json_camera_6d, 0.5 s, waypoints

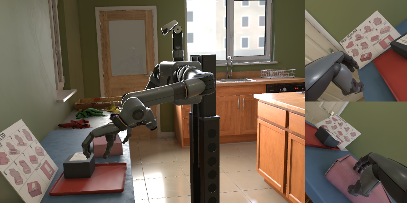R -193 220 1695, -42 91 -2, -82 -39 -41, 48, tips 17 14 124, 26 78 125, 6 79 124, -15 79 121. L -208 197 1105, -21 97 14, 97 19 14, 44, tips 17 -17 123, 26 -77 125, 6 -77 125, -15 -77 121. Base. Camera 1351, -4 -99 -16
{"right": {"position": [-0.193, 0.220, 1.695], "rotation": [0.383, 0.153, -0.911, -0.825, -0.387, -0.412], "gripper": 0.048, "thumb": [0.017, 0.014, 0.124], "index": [0.026, 0.078, 0.125], "middle": [0.006, 0.079, 0.124], "ring": [-0.015, 0.079, 0.121]}, "left": {"position": [-0.208, 0.197, 1.105], "rotation": [-0.111, -0.161, 0.981, 0.971, 0.190, 0.141], "gripper": 0.044, "thumb": [0.017, -0.017, 0.123], "index": [0.026, -0.077, 0.125], "middle": [0.006, -0.077, 0.125], "ring": [-0.015, -0.077, 0.121]}, "base": [0.000, 0.000, 0.000]}

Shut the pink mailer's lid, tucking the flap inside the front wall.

{"right": {"position": [-0.193, 0.184, 1.684], "rotation": [0.407, 0.153, -0.901, -0.823, -0.367, -0.434], "gripper": 0.039, "thumb": [0.018, 0.022, 0.123], "index": [0.026, 0.073, 0.124], "middle": [0.006, 0.077, 0.124], "ring": [-0.015, 0.077, 0.121]}, "left": {"position": [-0.208, 0.197, 1.105], "rotation": [-0.111, -0.161, 0.981, 0.972, 0.190, 0.141], "gripper": 0.044, "thumb": [0.017, -0.016, 0.124], "index": [0.026, -0.076, 0.125], "middle": [0.006, -0.078, 0.125], "ring": [-0.015, -0.077, 0.121]}, "base": [0.000, 0.000, -0.001]}
